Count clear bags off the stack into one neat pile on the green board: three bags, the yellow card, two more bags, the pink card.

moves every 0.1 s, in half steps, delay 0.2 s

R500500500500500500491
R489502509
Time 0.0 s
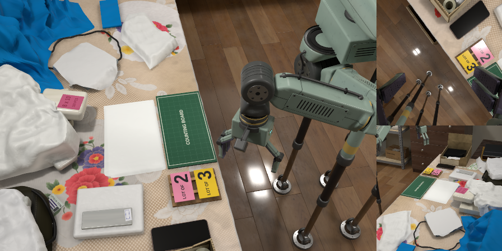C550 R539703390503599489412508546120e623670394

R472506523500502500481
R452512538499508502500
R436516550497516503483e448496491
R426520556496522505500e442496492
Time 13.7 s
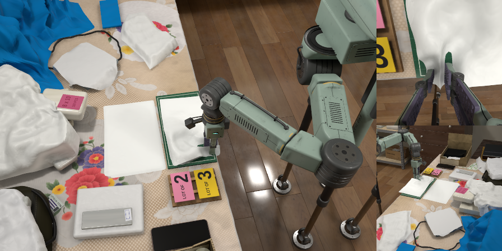C550 R520755441499600500489500599030e592699386

R500504500
hold
hold
hold
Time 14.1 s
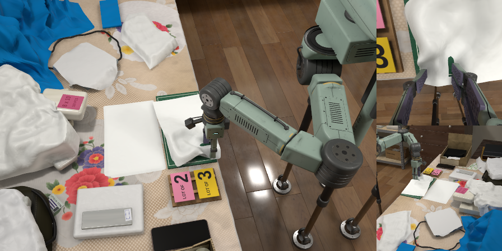C550 R520756441499600500489500599052e592699386

hold
R496480501
R490456499e489472503
R471436494497500503500e480460505
R451428488495498509500e473460507
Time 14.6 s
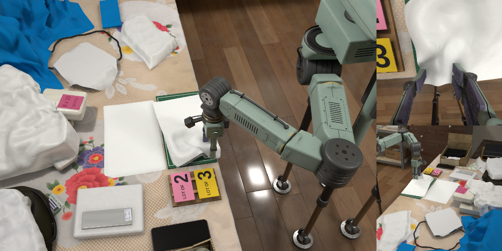C550 R519753441499600501489499599053e592699386

R430430484495496517500e471464508
R416444482493496523494e469476508
R406458479492494527500e466482509
R400468478490494528500e464488508
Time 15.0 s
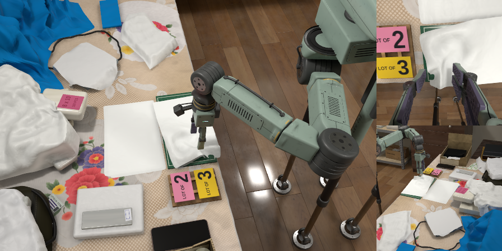C550 R505737437489599497487502599051e585690387

R398480477491496524500e460494509
R398490477494496521500e455498512
R400506478496498515500
R412520479497500510500
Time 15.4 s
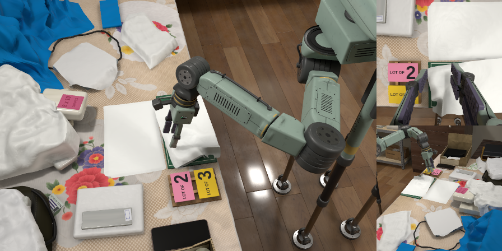C550 R486732433473596491483505598047e578688389

R436532484
R465536492
R485526496
hold
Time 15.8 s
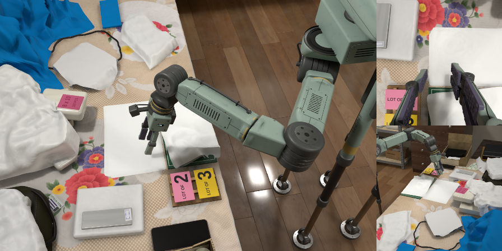C550 R470738429469594489482505598047e567692392

hold
hold
R508518502503500490500
R515534504506500481500
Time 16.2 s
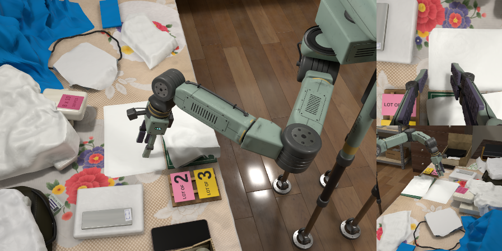C550 R469739429468594489482505598047e567692392

R515540506510500474500e476504510
R513538506511500470500
R512540503511502468500
R512544503511502468500
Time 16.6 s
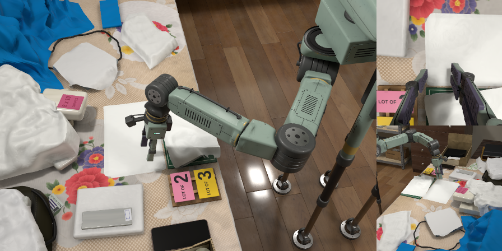C550 R472746430485599495483502599047e562694394

R508544502506500479500
R503540503
R502524501
hold
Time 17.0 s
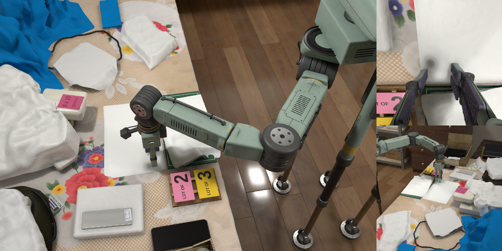C550 R473756431500600500484500599047e557699396

hold
R500502500500500500490
R500500500500500500490
R500500500500500500490
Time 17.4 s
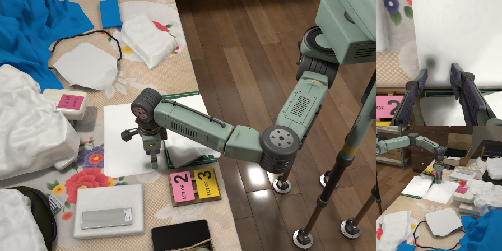C550 R474756431500600500484500599047e557699396

R500502500500500500490
hold
hold
R500502500500500500490
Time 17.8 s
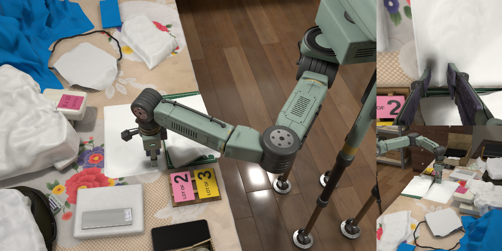C550 R474756431500600500484500599031e557699396

R500504500500500500490
R501506498500500500490
R500506500500500500490
R500504500500500500491
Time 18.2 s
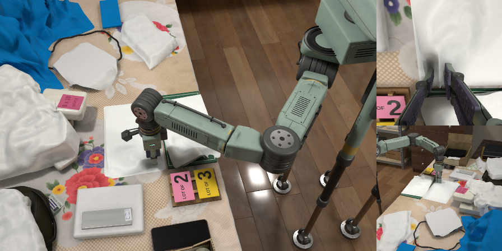C550 R474756431500600500484500599019e557699396

hold
R500504500
R500504500501500498497
hold
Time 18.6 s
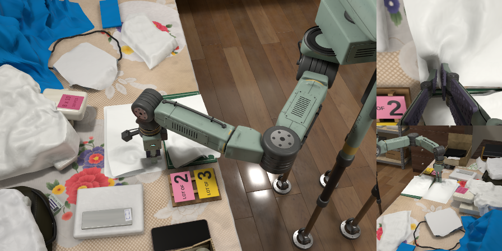C550 R474756430499600500484500599008e557699396

hold
R499502502500500500506
hold
R499492502500500500495
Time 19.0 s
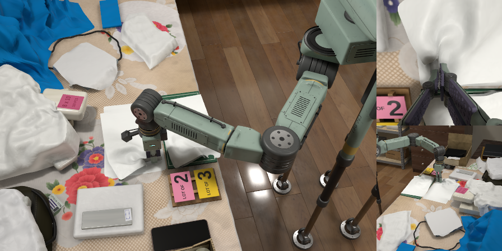C550 R474757430500600500484500599002e557699396

R499470502e502478501
R502444507e497466503
R504422516e496460505
R505408526499500504500e498456506
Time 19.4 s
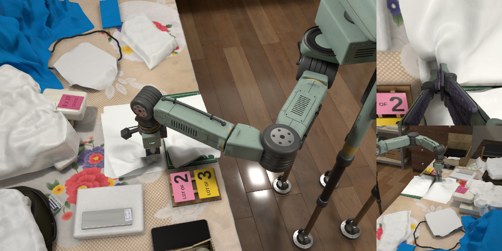C550 R474753431500600500484500599002e557698396

R507408535500500506500e502452507
R510406545502500509500
R511410549501500511500
R511414555500500515500e504460507
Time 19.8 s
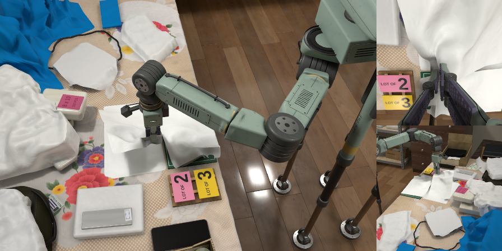C550 R475733437496600500484499599002e557688397

R512416560501500517500e506456508
R513420562502500515500e504460509
R514424567502500515500e499464512
R516428575502502515500e495462517
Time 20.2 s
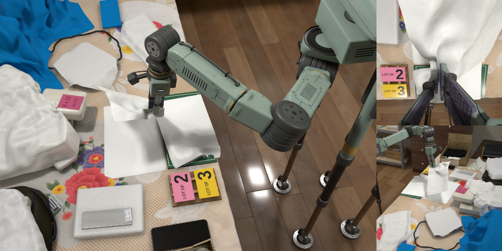C550 R478713450484599500483497599002e558677399

R516426582502502515500e492458521
R518432582502502513500e488458526
R517436584503502511500e485458529
R518444580502502509500
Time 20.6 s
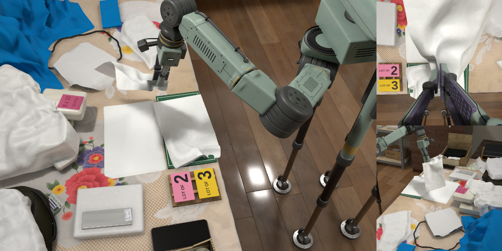C550 R481700463475597500484496599002e558670402

R515456569503502505500
R511472549
hold
hold
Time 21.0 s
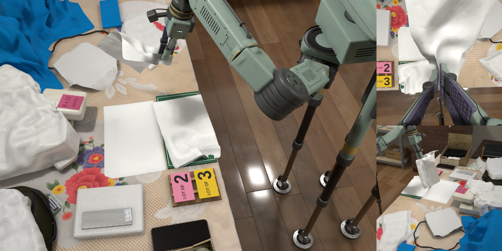C550 R485688479470595501485494599002e554661410

hold
hold
hold
hold
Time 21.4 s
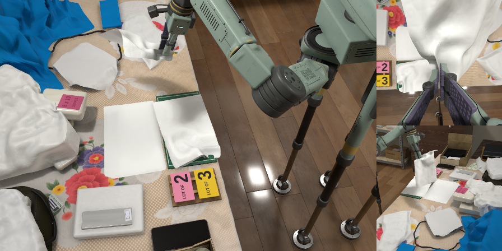C550 R485688479470595501485494599002e553661410

hold
hold
hold
hold
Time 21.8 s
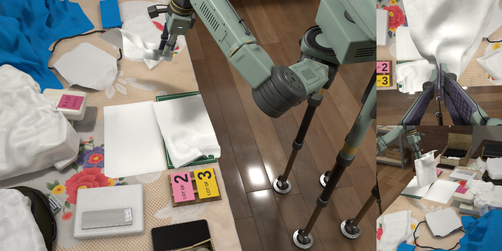C550 R485688479470595501485494599002e553662410

hold
hold
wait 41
R512496524499500498500
R525492551500500494500
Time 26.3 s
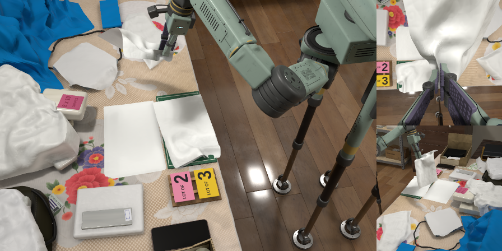C550 R485688479470595501485494599002e553662410

R540490578500502485500e452492544
R551492590499504475500e440494558
R560500594501506469500e444488563
R567508586499506468500e457486556
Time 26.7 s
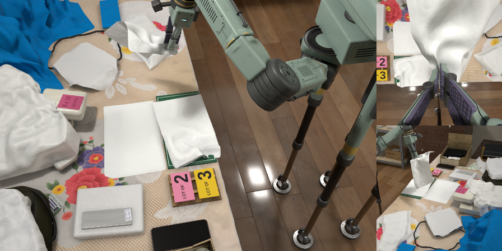C550 R490687487475597500484496599002e548660415

R567520557499506475500e475498530
R560532517501504482500e495512496
R545544465e519530456
R534550426502500494500e541538429
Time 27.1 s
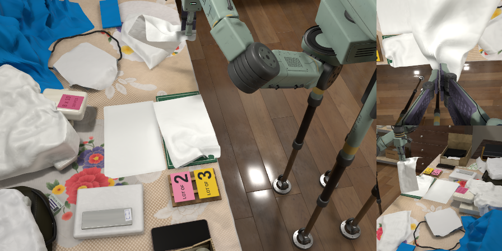C550 R504689504496600500488500599002e540658425

R524552401e560536420
R520552385e569542418
R519550383e573554419
R517550382e580544429
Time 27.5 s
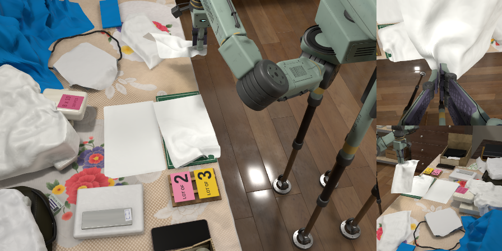C550 R511698494500600500489500599002e547664414

R517550388e588532440
R519554391e600518448
R518560395e599526454
R516566409e592522464
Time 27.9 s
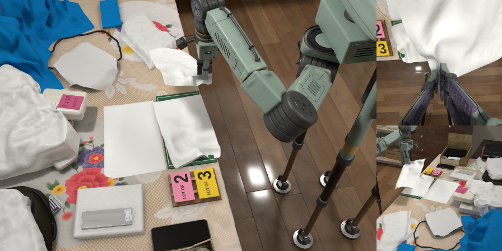C550 R514709471500600501488499599002e563673399

R512574422e580518475
R512582431e567532478
R511594441e549550481
R508600457e536558483
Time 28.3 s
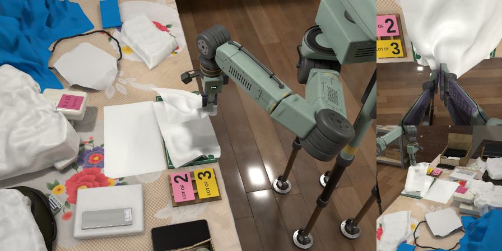C550 R518723452500600501488499599002e583678390

R504598472e524550488
R503592484
R502574492
R501554498499500502540
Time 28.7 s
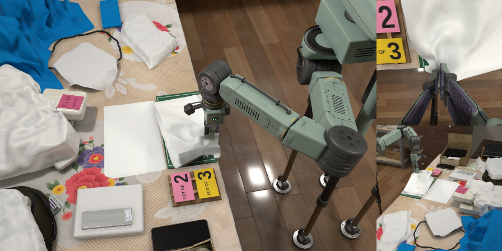C550 R519746441500600501488499599002e591692386

R500530500500500500540
R500510500500500500540
R500502500500500500540
R500502500500500500538
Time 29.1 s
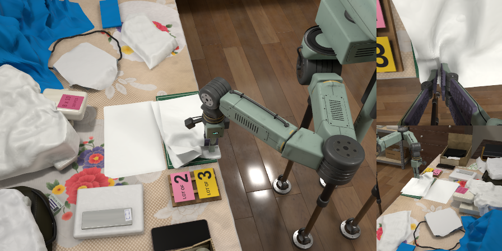C550 R520755441500600501488499599011e592696386

hold
hold
hold
hold
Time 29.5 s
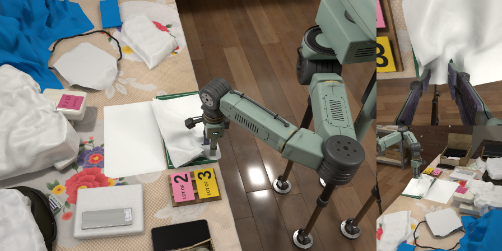C550 R520755441500600500488500599040e592696386

hold
hold
hold
R498482499
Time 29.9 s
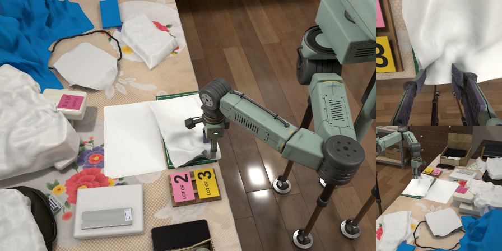C550 R520755441500600501488499599052e592696386

R499460498
R500436492499500504500e512464503
R499420481498498508516e524460503
R499416466498496514500e545466503
